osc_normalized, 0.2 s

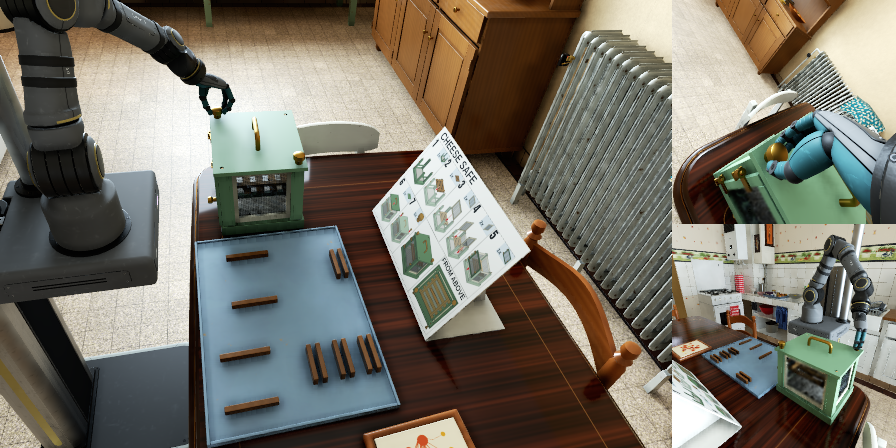R 329 353 224, -1 0 -100, 95 30 -1, 21, tips 12 23 104, 18 57 106, 3 56 105. Base. Camera 311 -773 889, 23 69 -69, 97 -24 8

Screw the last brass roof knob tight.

[0.000, 0.001, 0.000, 0.003, -0.012, -0.650, 0.84, 0.000, 0.000, 0.000, 0.000, 0.000, 0.000, 0.000, 0.000, 0.000, 0.000, 0.000, 0.000]
